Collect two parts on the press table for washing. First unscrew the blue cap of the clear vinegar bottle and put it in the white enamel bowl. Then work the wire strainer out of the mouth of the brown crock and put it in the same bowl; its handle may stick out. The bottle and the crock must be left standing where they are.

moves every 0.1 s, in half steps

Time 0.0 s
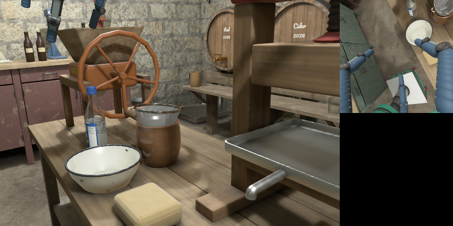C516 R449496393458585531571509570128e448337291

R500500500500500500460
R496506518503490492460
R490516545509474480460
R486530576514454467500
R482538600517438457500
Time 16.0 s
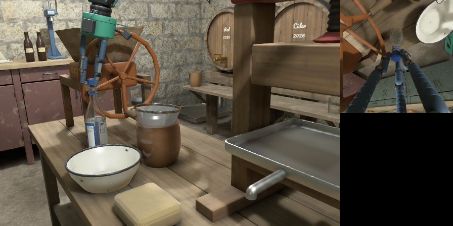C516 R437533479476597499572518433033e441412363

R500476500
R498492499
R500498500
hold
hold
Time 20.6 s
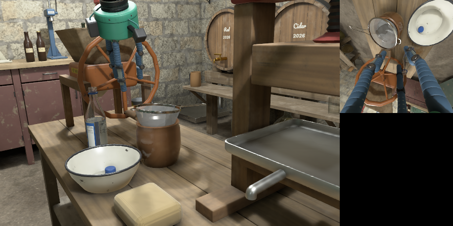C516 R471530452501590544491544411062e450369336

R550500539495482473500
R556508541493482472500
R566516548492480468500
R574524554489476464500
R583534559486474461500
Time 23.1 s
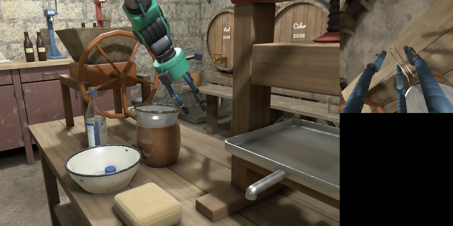C516 R520561488545584529555500416062e459427363

hold
hold
R498498499500500500460
R500500500500500500460
R500500500500500500460
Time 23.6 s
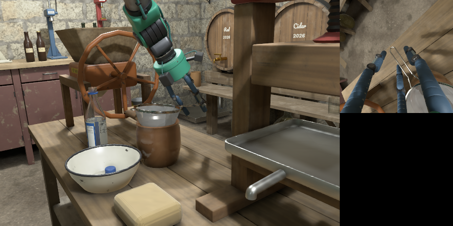C516 R520561488545584530555500416060e459428363

R500498500500500500460
R500498500500500500470
hold
hold
hold
hold
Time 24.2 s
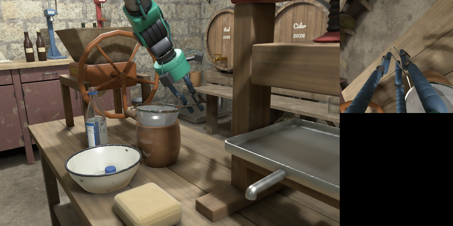C516 R520561488546584530555500416030e459428363

hold
hold
hold
R498498499
Re501488503
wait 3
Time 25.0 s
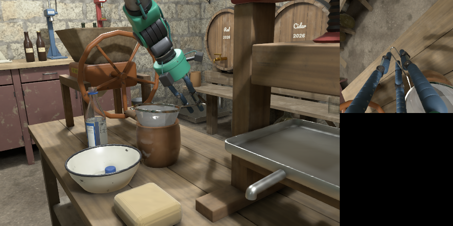C516 R520561488545584530555500416030e459427364

R500484500
R500470500500500500500
R500456500
R501454498
R501458498
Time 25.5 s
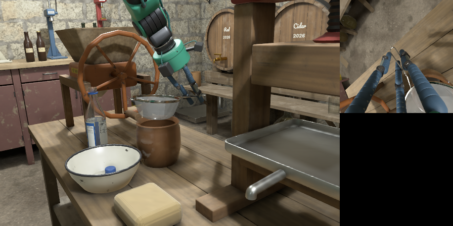C516 R520552488546584530555500417030e459421363

R499466497
R500484500
hold
hold
hold
